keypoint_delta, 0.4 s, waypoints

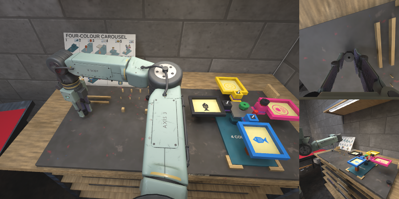R -300 491 453, 0 100 0, 31 0 95, 27. Base. Camera 553, 0 68 73, 100 0 0

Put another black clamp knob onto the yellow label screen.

R635450507512500523488500476 B500500500
